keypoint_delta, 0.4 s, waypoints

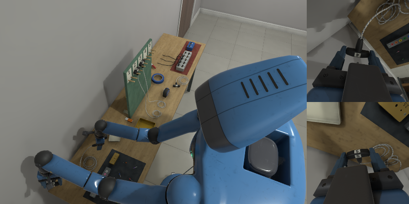R -330 1219 630, -25 97 0, 28 7 -96, 64. L -491 1096 334, -11 98 -17, 96 15 24, 64. Base. Camera 2044, 2 78 63, 100 -3 0

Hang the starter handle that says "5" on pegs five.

R504420485485478529521513577 L520422518440481419460462475 B500500500
